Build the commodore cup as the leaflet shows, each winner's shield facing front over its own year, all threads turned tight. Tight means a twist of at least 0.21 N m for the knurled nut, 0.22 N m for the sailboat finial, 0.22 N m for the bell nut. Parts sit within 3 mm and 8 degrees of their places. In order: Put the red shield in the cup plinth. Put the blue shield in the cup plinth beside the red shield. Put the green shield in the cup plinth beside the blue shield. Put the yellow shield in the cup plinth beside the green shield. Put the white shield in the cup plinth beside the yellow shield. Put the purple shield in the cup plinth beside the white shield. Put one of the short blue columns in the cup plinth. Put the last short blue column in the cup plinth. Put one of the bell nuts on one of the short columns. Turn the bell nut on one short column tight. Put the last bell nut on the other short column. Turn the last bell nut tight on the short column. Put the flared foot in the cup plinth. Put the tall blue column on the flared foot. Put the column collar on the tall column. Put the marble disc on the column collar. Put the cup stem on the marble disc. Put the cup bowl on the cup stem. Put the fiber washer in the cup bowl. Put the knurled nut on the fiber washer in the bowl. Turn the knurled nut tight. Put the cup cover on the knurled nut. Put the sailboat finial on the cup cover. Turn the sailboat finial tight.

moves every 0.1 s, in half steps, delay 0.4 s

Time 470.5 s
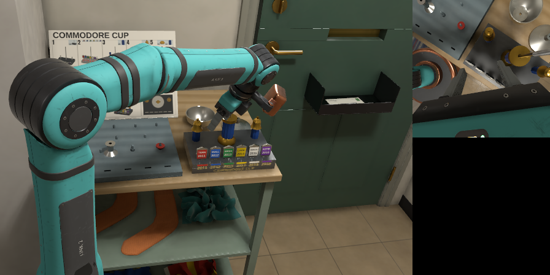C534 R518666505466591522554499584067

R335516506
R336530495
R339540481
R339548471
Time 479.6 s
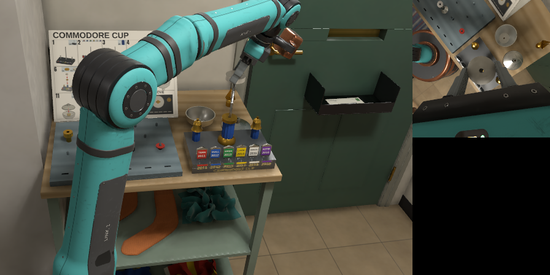C534 R535642528461592509521500598057

R498588498
R498570498
R498546498
R498528498
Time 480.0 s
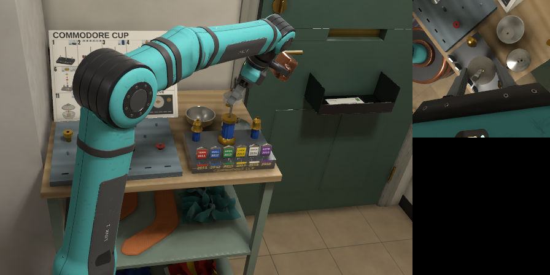C534 R535661528460591509521500598057

hold
hold
hold
R498500500500500500514
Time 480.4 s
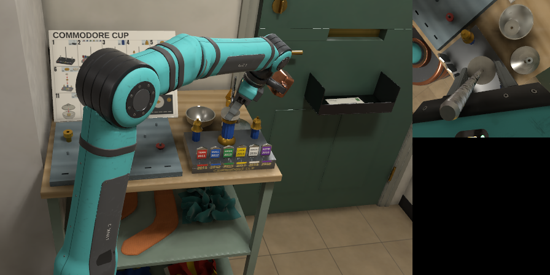C534 R535671528460591509521500598057

hold
hold
hold
R505484497
R519466496
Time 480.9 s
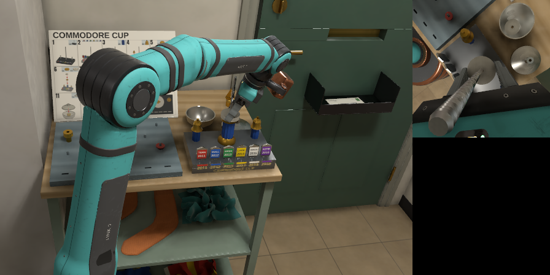C534 R535671528460591509521500598071

R543454491
R567456486
R573466467500500500497
R557476443
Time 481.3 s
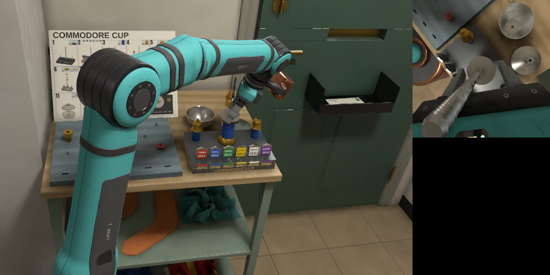C534 R535671528460591509521500598071

R528484410500498500496
R495490380
R475494360500498498495
R464496347500498498500
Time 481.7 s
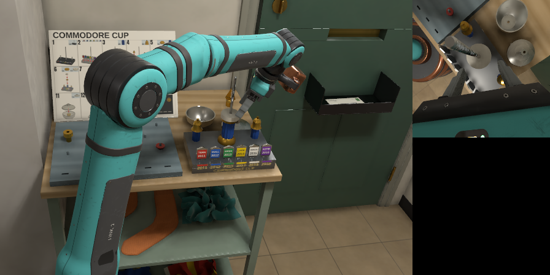C534 R546664525460591509521500598068

R455496349500498498495
R444498357500496500500
R428498377
R407498399
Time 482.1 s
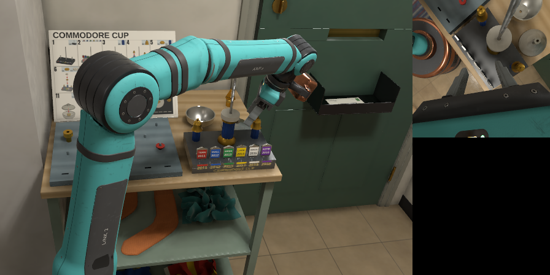C534 R546663506460591509521500598059

R381498424498498500495
R362498446498496500500
R351498468
R351498486
